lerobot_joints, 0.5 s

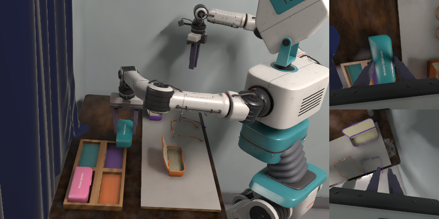R joints 114 8 -104 55 -65 96 26, 555 -62 247, 0 0 -100, 34 -94 0, 24. L joints 105 60 -113 87 -81 80 -17, 494 393 75, 0 -1 -100, -67 -74 1, 64. Torso joints 271. Base. Camera -542 1287 940, 60 -64 -48, -69 -71 10
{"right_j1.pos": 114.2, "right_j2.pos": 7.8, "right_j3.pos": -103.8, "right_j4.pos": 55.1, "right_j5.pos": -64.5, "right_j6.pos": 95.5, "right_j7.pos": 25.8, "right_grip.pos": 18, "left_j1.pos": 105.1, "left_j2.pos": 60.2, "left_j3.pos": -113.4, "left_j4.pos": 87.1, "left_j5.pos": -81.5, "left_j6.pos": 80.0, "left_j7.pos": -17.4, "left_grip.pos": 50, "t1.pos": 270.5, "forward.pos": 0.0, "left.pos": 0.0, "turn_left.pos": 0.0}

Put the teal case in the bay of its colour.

{"right_j1.pos": 114.2, "right_j2.pos": 7.8, "right_j3.pos": -103.8, "right_j4.pos": 55.2, "right_j5.pos": -64.5, "right_j6.pos": 95.5, "right_j7.pos": 25.8, "right_grip.pos": 18, "left_j1.pos": 103.1, "left_j2.pos": 61.9, "left_j3.pos": -114.0, "left_j4.pos": 63.5, "left_j5.pos": -78.8, "left_j6.pos": 81.6, "left_j7.pos": -42.4, "left_grip.pos": 42, "t1.pos": 271.3, "forward.pos": 0.3, "left.pos": 0.0, "turn_left.pos": 0.0}
